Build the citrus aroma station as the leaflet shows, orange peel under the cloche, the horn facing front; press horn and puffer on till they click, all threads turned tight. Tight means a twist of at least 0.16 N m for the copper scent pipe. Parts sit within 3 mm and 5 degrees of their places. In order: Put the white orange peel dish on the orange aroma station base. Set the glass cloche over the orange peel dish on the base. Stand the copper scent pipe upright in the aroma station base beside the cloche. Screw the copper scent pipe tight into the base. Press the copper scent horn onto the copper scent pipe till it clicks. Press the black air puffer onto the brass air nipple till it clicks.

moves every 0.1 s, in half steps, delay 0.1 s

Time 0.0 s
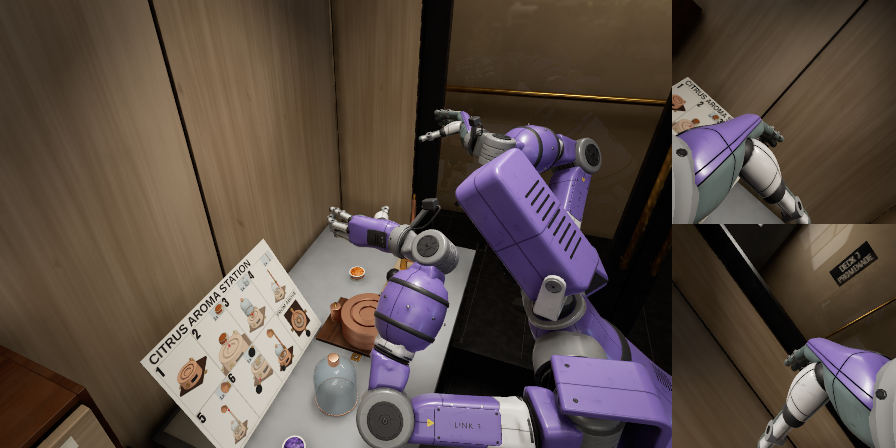C534 R558602514419523554550476584096t515488623i521606624m504606625r487607622e648623496 L507622442486520597599506513096t515512623i521394624m504394625r487393622e513665350

hold
R500496500 L500496500e501504507
R501488499e492500512 L501486499e506510522
R503476500e488494519 L503474500e510508532
R501464501e488480519 L501464501e514498533
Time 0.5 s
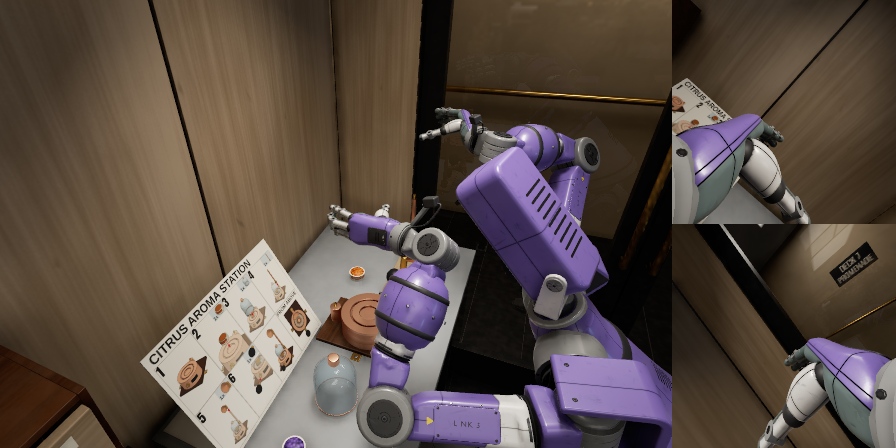C534 R558600514419523554549477584096t515488623i521606624m504606625r487607622e647622496 L507619442486520597599506513096t515512623i521394624m504394625r487393622e513666352

R503454500501500501500e489468512 L501454501e515486532
R501444499e491460508 L501444499501500501500e517476533
R501444499e493458504 L501444499e516472529
R501448499e497456503 L501448499e514470525
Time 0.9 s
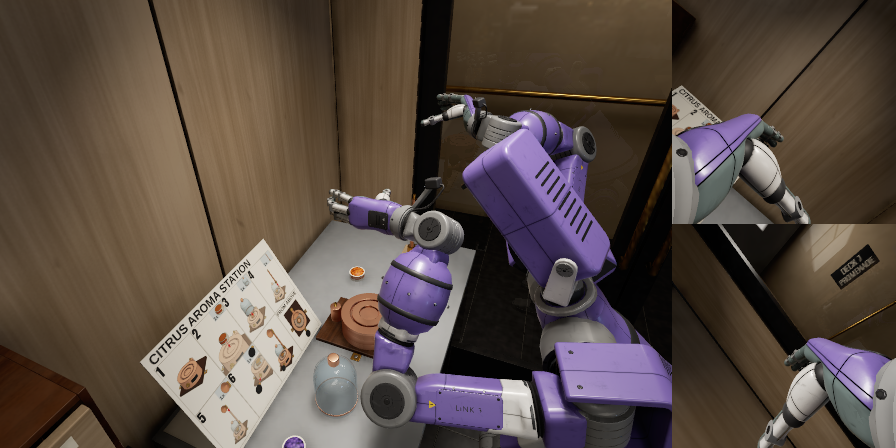C534 R559590514419522554550476584096t515488623i521606624m504606625r487607622e645617499 L507609442486520597599507512096t515512623i521394624m504394625r487393622e516663359

R503456500e500460503 L500456500e515470516
R503458500e500460503 L500458500e514470512
R501458499500500503500e500458503 L503456500e515468511
R501456499e501454501 L503454500501500501500e516466512
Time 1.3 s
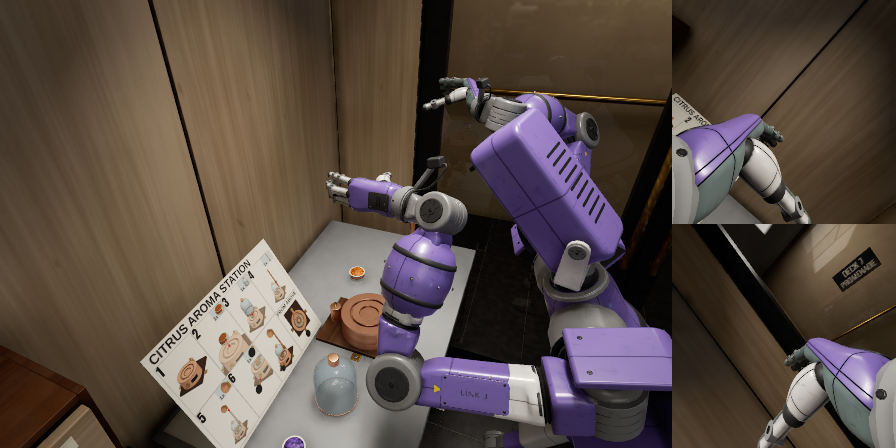C534 R559580514419522554550476583096t515488623i521606624m504606625r487607622e645608500 L507599442486520597599507513096t515512623i521394624m504394625r487393622e519657363

R501454499e503454500 L503452500e518464511
R503458500e503456500 L501458499e518466508
R503458500e506454500 L503456500e519466509
R503458500e506452500 L501458499e521466505
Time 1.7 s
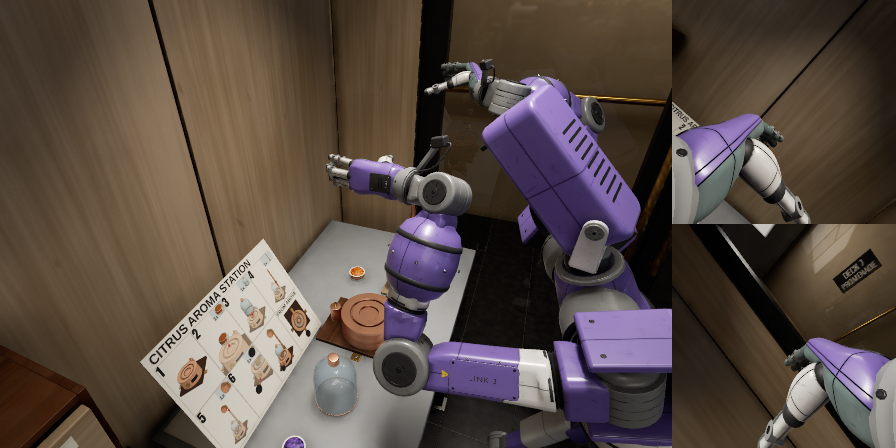C534 R560571514419521554550477583096t515488623i521606624m504606625r487607622e645598500 L508590442486519597599508512096t515512623i521394624m504394625r487393622e522650365

R501458499e507450499 L501458499499498501500e524466505
R501454499e509446498 L501456499e527464506
R501456499e510444496 L501456501e529466506
R500462500e509446495 L499462501e532470503
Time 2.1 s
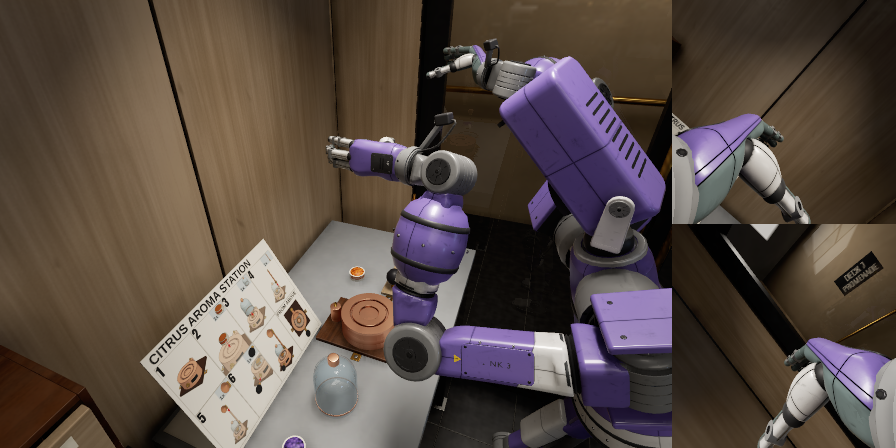C534 R560562514419521554550477583096t515488623i521606624m504606625r487607622e646587499 L509580442486519597599508513096t515512623i521394624m504394625r487393622e527642367

R497462500e509444495 L497464500e537472505
R493470501e507444493 L496472501e541478503
R491482502500500497500e506450495 L493484501500500497500e542486502
R490496504e499472499 L490500504499500496500e533500510
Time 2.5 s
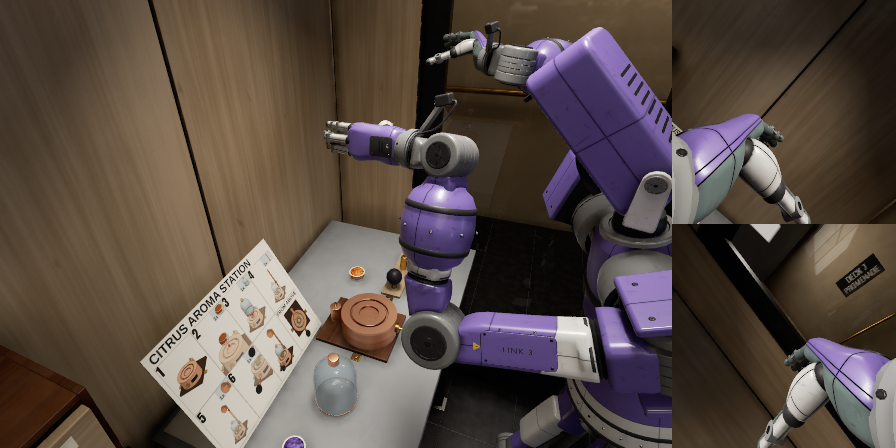C534 R559554514419521555550477583096t515488623i521606624m504606625r487607622e648575498 L508573442486519597599508513096t515512623i521394624m504394625r487393622e535636368

R490504504e494492503 L491508502e519508512
R493506501499498499500e493506504
R501496499
R506494497500500500500 L504492499
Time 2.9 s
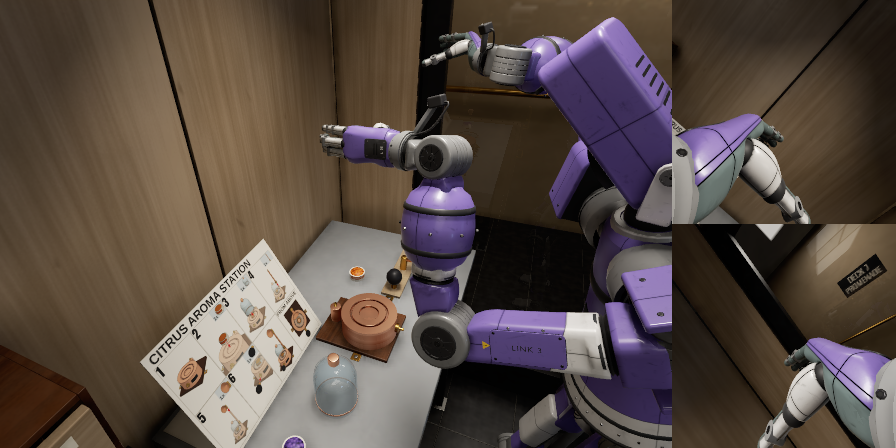C534 R557556514419523554549477584096t515488623i521606624m504606625r487607622e647572498 L506575442486521597599506513096t515512623i521394624m504394625r487393622e539637369

R504496499
B504500495
B515500481
B529500462
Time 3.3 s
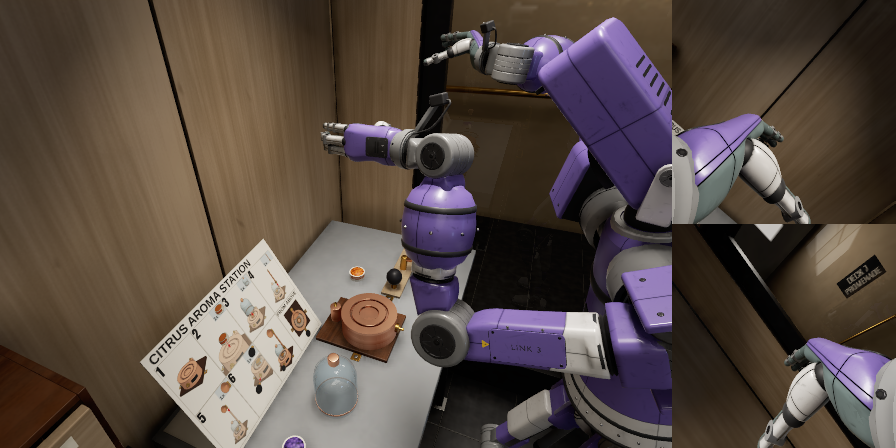C534 R559555515420523555550476583096t515488623i521606624m504606625r487607622e647572498 L507574443487520597599507512096t515512623i521394624m504394625r487393622e539636370

B540500448
B542500446
B535500455
B521500473
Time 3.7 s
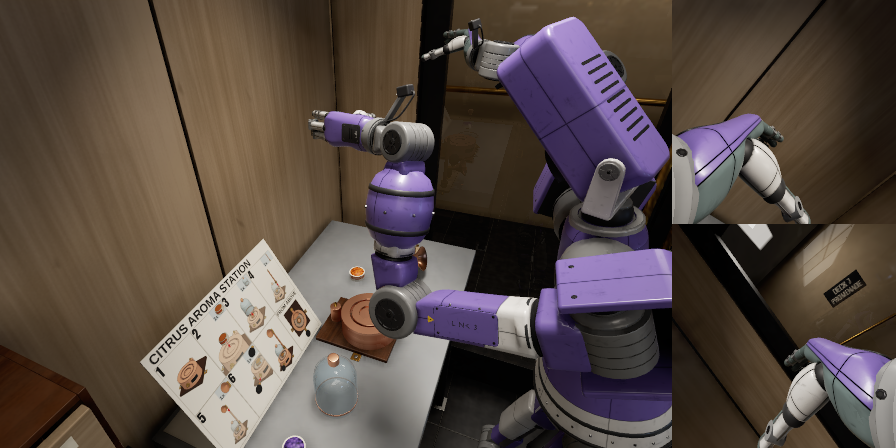C534 R560555526427523564560476576096t515488623i521606624m504606625r487607622e648572498 L500575461499520598600506500096t515512623i521394624m504394625r487393622e524636384

hold
hold
hold
hold
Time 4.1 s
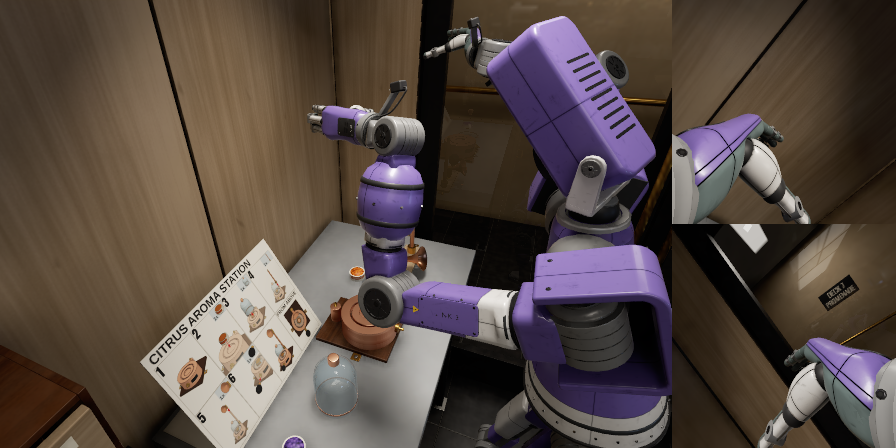C534 R563555530430523568564476573096t515488623i521606624m504606625r487607622e648572498 L500574468504520598600507495096t515512623i521394624m504394625r487393622e518636390

hold
hold
hold
hold
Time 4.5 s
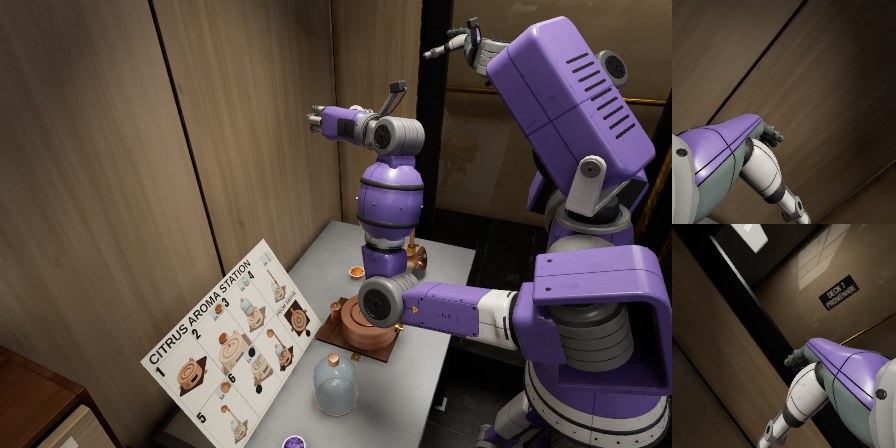C534 R562555530430523568564476573096t515488623i521606624m504606625r487607622e648572498 L499575468504520598600506495096t515512623i521394624m504394625r487393622e519636390

R500500500m500499500 L500500500
Ri498500500m500485500r500492501
Ri496500500m500453485r500462496
Ri495500500m501445465r502437471
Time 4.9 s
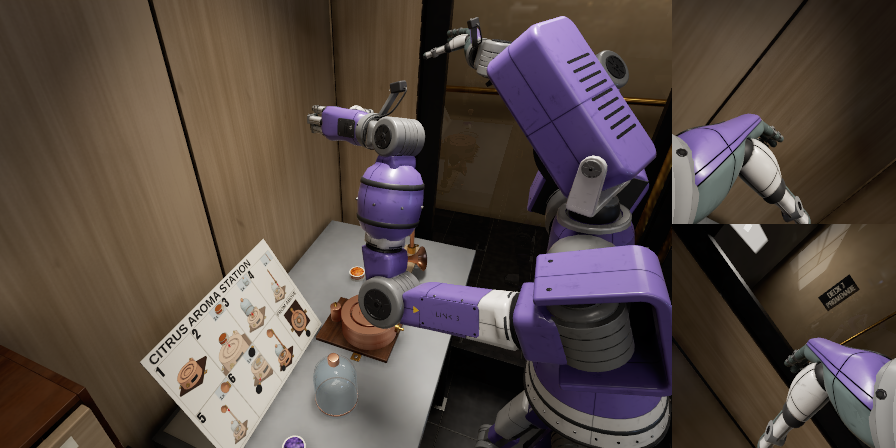C534 R563555529430523568564476573096t515488623i520606624m504596625r487601622e648572498 L499574468504520598600506495096t515512623i521394624m504394625r487393622e519636390

Rm502459453r502447450
Ri498500500m502483465r503474455
Rr501496474
hold
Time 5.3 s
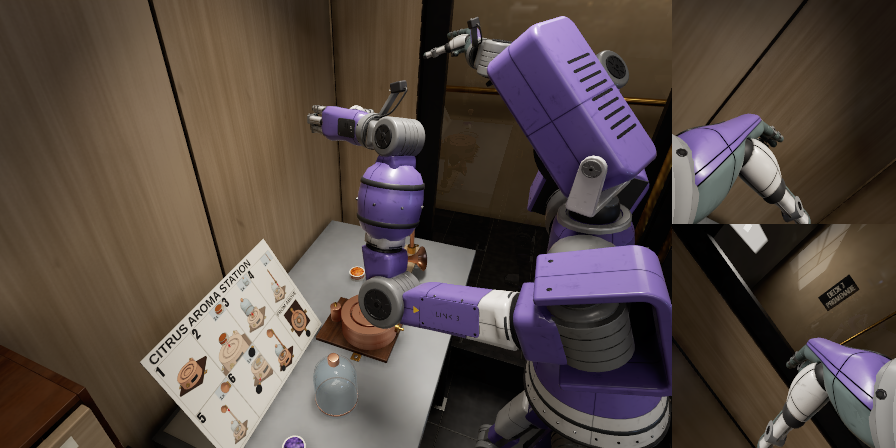C534 R563555529430523568564476573071t515488623i516604624m506544579r490540577e648572498 L500574468504520598600507495096t515512623i521394624m504394625r487393622e519636390

Rr500501495
hold
Li501500500r500508501
Li502500500m501500500r500538496
Lm502500500r502563471
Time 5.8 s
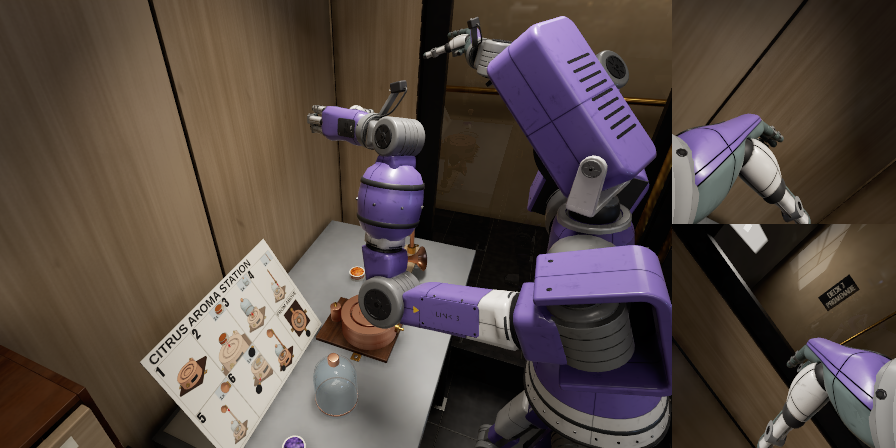C534 R563555529430523568564476573072t515488623i515606624m506543575r490540566e648572498 L499574468504520598600507495096t515512623i521394624m504394625r488395622e519636390

Li502500500r502553451
Lr503526455
Lr501504473
Lr500500490
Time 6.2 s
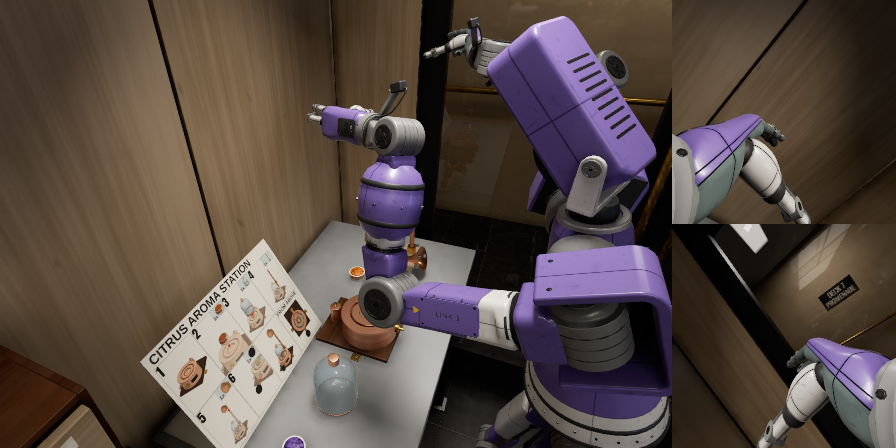C534 R563555529430523568564476573072t515488623i515606624m506543575r490540566e648572498 L499574468504520598600507495096t515512623i524395624m506394625r489459584e519636390

Lr500499495
R496510498499496499500t500505501i500495501 L499508493t500495501i500509501m500506500e494504487
R489528499499490496500t500511502i500490502 L498524480496500501500t500489501i500514501m500511500r500500499e482510465
R476552500499482493500t500512501i500488501 L493546463492502500500t500489501i500513500m500512500e468516435
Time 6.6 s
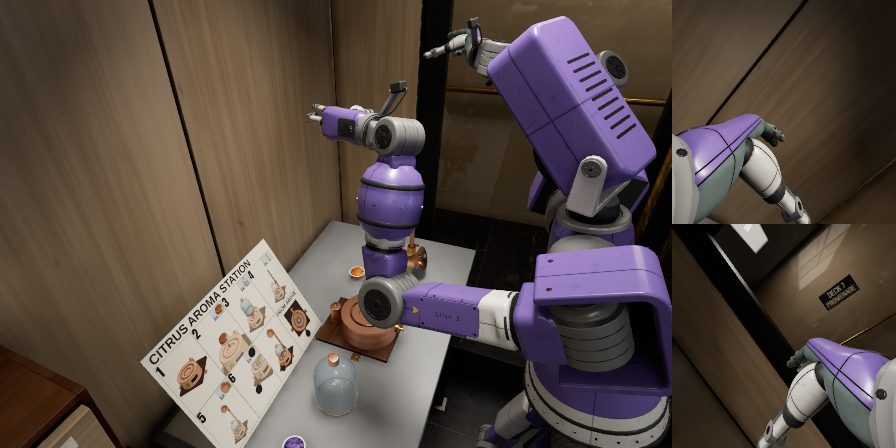C534 R563555529430523568564476574071t515488623i515605624m506543575r490540566e648573498 L500574468504520598600507495096t515512623i524395624m506394625r490460566e518637389

R466574501498476489500t500513500i500488500 L490566447489502499500t500487500i500511500m500512500e458520403
R456592499494470487500t500504501i500495501m500500499 L488580436486502499500t500488500i500512500m500512500e459522380
R449602497489466488500t501521500i501479500m500500497r500500498 L488584430484504501500t500488500i500513500m500512500e477530388
R444610497485464489500t500503500i500498500m500501500r500500501 L489586429483504499500t500487500i500511500m500512500e495544399
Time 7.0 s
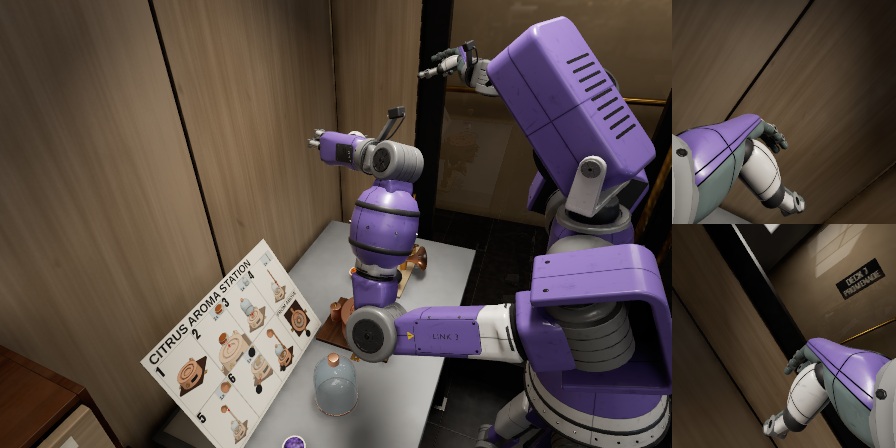C534 R556570529422530555549474583048t515503625i515590626m506543575r490540566e649584503 L498588458504527596600506494067t515495624i524415625m506411625r490460566e511641371

R441610497485466492500t500515499i500486499m500500499r500500499 L489586431483504499500t500489500i500505500m500510500e509550411
R439612496485468495500t499495499i499506499m500500501r500500501 L489586431484504501500t500497500i500503500m500505500e517548409
R439616493486470499500t499494499i499507499 L487590429484504501500t500498500i500501500m500503500e523546403
R444616486487472501500m500500501 L488588427484502501500t500498500i500503500m500502500e530542402
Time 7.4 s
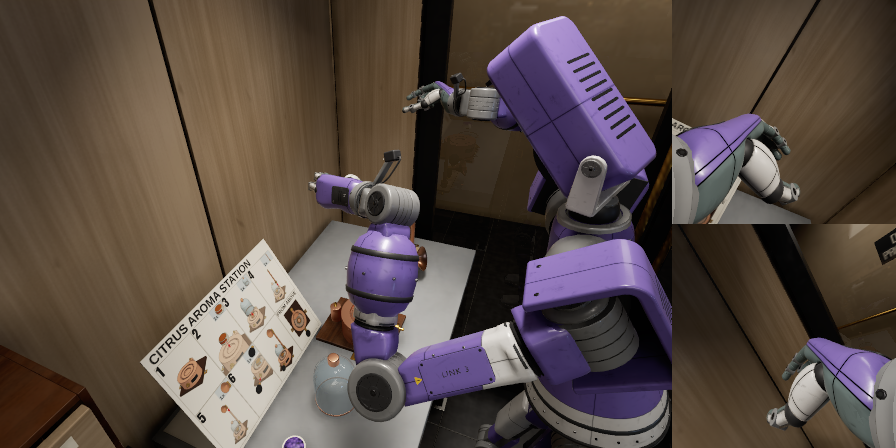C534 R543593527413539531525481595030t515515625i515578626m506544573r490540565e647602509 L496606443506538592599506491043t515482624i524425625m506424625r490460566e512651351

R451616482489476502500t500495500 L488586430485502498500t501487498i499507499m500507498r500500498e535534404
R456616478491478502500i500501500e490578498 L489584431485502498500t500498500i500501500m500501500r501500500
R459618475493478501500e490592492 L489588431484504501500t500502500i500497500m501498500r500500501
R457618474496476498500e492588488 L488588430484504501500
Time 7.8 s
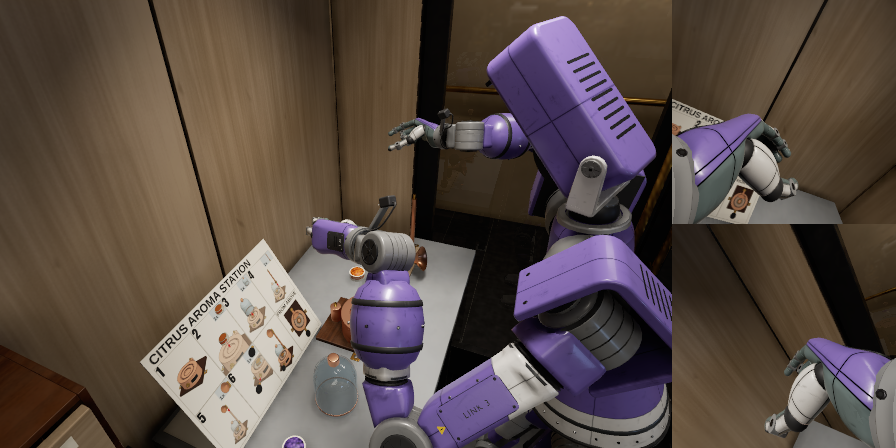C534 R532618523409540511508489599044t515506625i515587625m506544574r490540566e645619510 L493624428508547588599504489031t516475624i523430625m506429624r490460565e520658331

R460618477497476494500e492576485 L488588430484502501500
R460618477499476490500e484566485 L488588430484502501500
R460618480499478484500e478560488 L489588431485502498500
R457618479501478480500e469556487 L488586430486502499500
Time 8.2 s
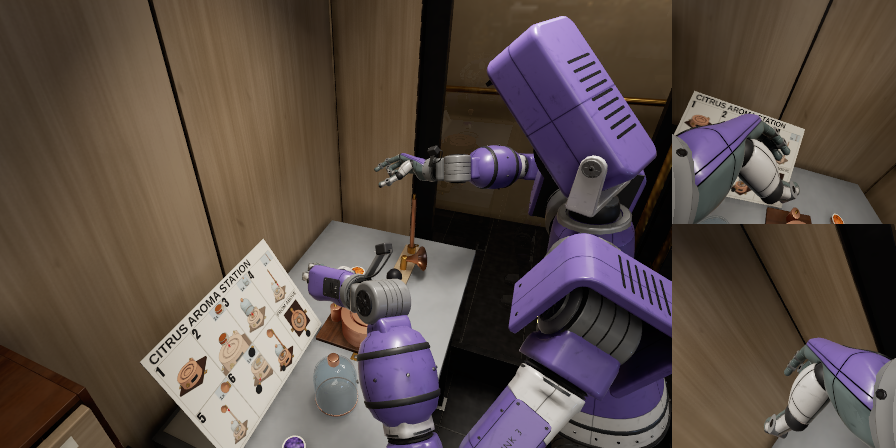C534 R524642517410544495490491599044t515506625i515587625m506544574r490540566e642636508 L491643413509557582599503487040t515481624i524426625m507425625r490460566e531660311

R458616481502480479500e467550487 L486586431484502501500
R461618481503480476500e462546488 L488586433484502501500
R463622483501480475500e460542488 L489584434486502499500
R465618483501482475500e457538488 L492574443486502499500
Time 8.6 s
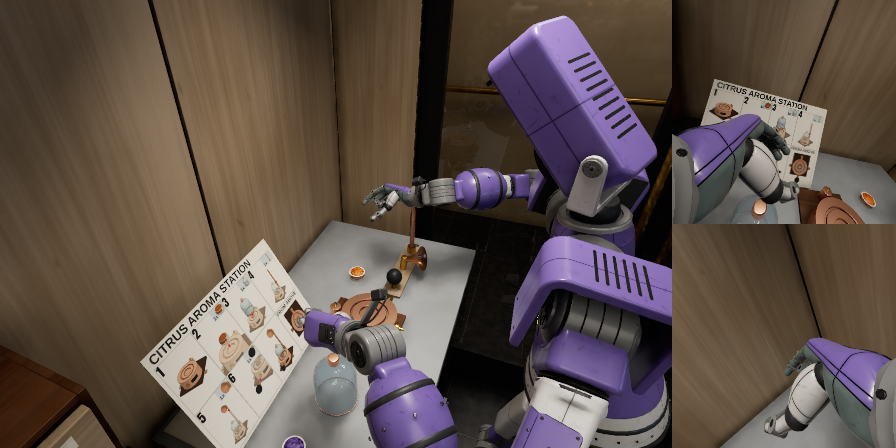C534 R515667512419556483474493596044t515506625i515587625m506544574r490540566e635647505 L489661398511565575599502485040t515481624i524425625m507425625r490460566e543656296

R470604484503484476500 L492554456490502501500
R477594486503486476500 L494536473494500500500
R482578489502488479500 L496516487497500500500
R489558491501492483500 L500502497
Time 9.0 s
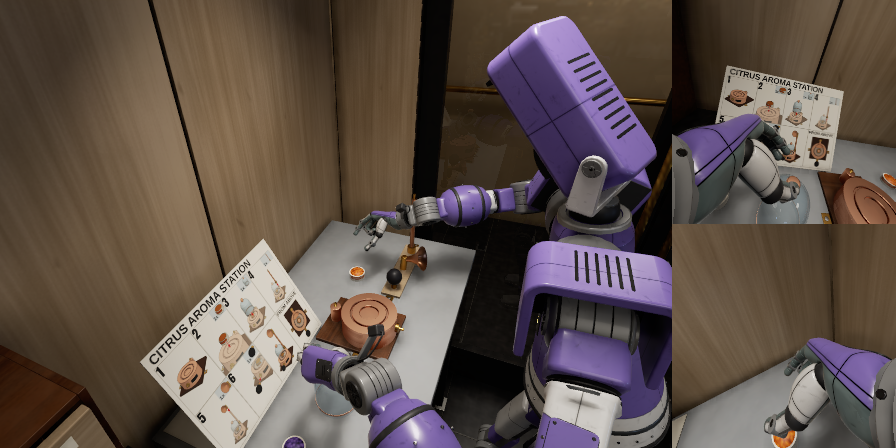C534 R509691508433570474461497592044t515506625i515587625m506544574r490540566e626654502 L488674389512570570599500483040t515481624i524425625m507425625r490460566e548651289

R492546491501494486500
R496526496
R497510497502500496500
hold
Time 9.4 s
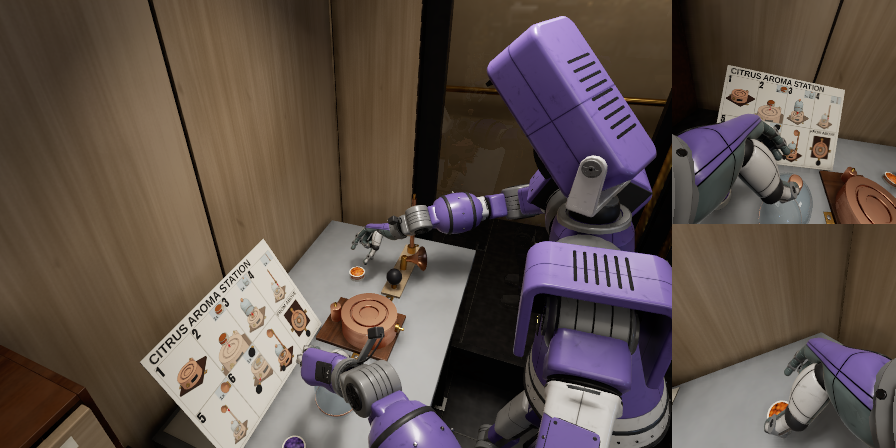C534 R508701507441576472457500590044t515506625i515587625m506544574r490540566e622656501 L488674388512571570599500483040t515481624i524425625m507425625r490460566e548651288

hold
hold
R500516500
R497534497
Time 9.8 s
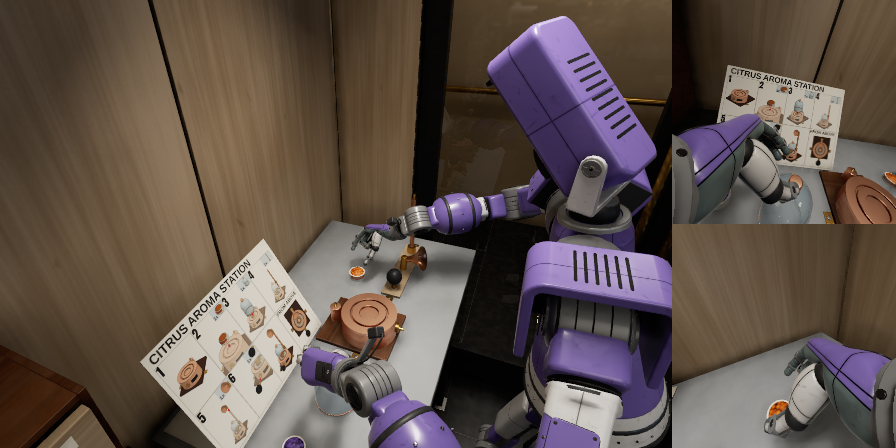C534 R508701507442577472457500590044t515506625i515587625m506544574r490540566e621656501 L488674388512571570599500483040t515481624i524425625m507425625r490460566e548651288

R496548493
R495550494e492520485
R496546496
R494538497
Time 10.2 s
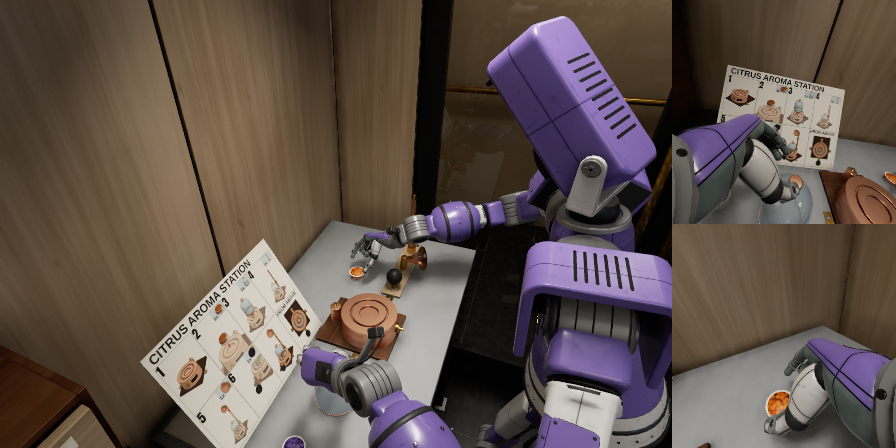C534 R507709506442577472457500590044t515506625i515587625m506544574r490540566e620660498 L488674388512571570599500483040t515481624i524425625m507425625r490460566e548651288

R494532497
R497530497
R499520499
hold
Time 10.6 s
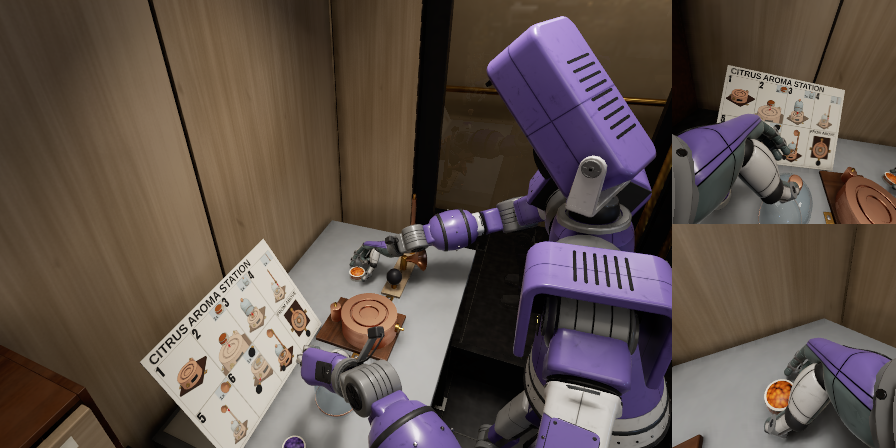C534 R506717505442577472457500590044t515506625i515587625m506544574r490540566e618664495 L488674388512571570599500483040t515481624i524425625m507425625r490460566e548651288

hold
Rt500501500i500496500
Rt500507500i500491500
Rt500511500i500487500
R500500500500498500500t500510500i500488500
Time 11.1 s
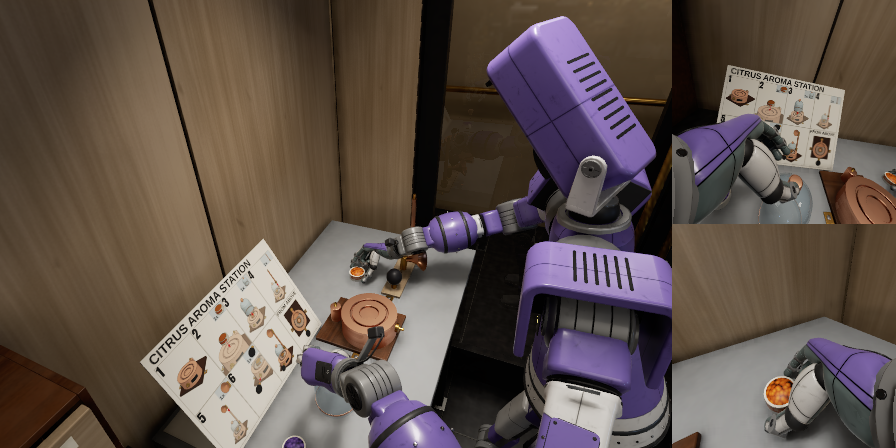C534 R506718505442577473457500590041t515508625i515583625m506544574r490540566e618664495 L488674388512571570599500483040t515481624i524425625m507425625r490460566e548651288

Rt500509500i500495500
Rt500500499
R500500500t500505499i501492499m500500498r500500498
Rt501510499i502486498m500500497r500500497
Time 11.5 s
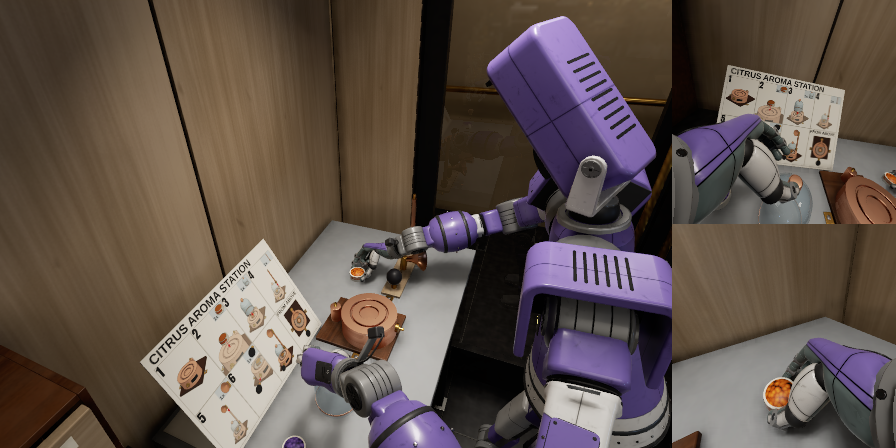C534 R506718505442577472456500590030t515515625i515576625m506544574r490540566e618664495 L488674388512571570599500483040t515481624i524425625m507425625r490460566e548651288

Rt501513499m500500497
Rt502516498i502485497m500500497r500500497
Rt501517498m500500497r500500497
Ri501485497m500500497
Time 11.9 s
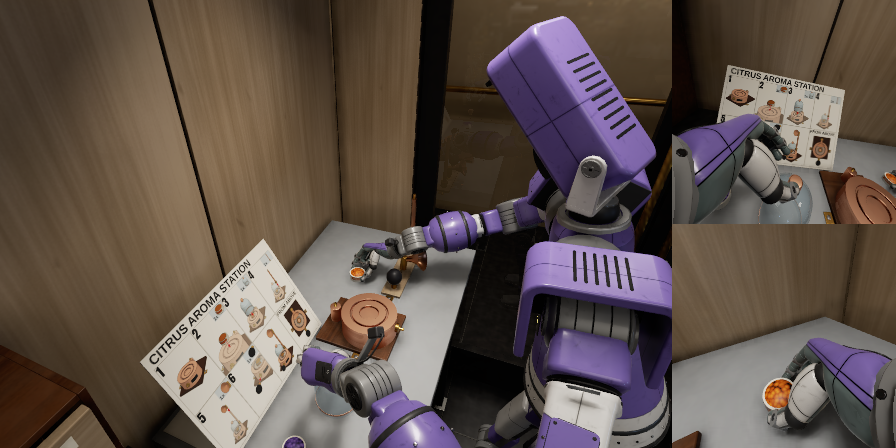C534 R506718505442577472456500590029t515514624i515574625m506544570r490540562e618664495 L488674388512571570599500483040t515481624i524425625m507425625r490460566e548651288

Rm500500497r500500497
R500496500
R502478496m500500497r500501497
R500456492500498500500
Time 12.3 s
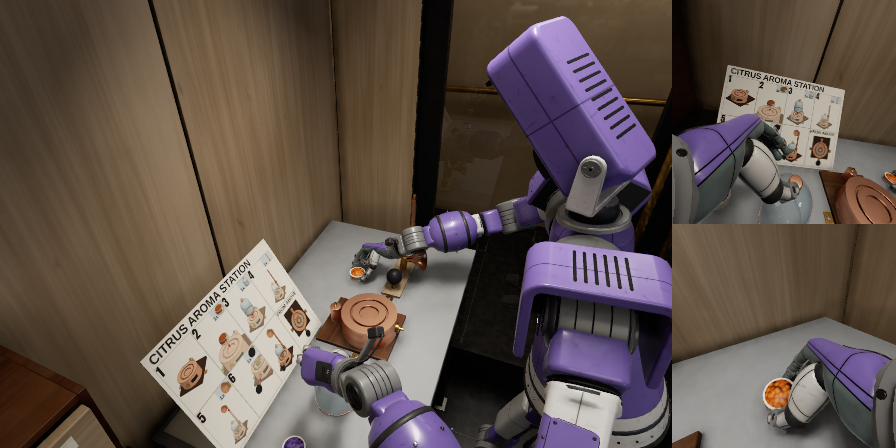C534 R506717505442577472456500590029t515515625i514574625m506544567r490541559e618664495 L488674388512571570599500483040t515481624i524425625m507425625r490460566e548651288

R501428486500496500500m500500497r500501498
R501408477500492500500e513458532
R505406455500492500500e511462527
R508422431500490500500m500501499r500502499e506478516
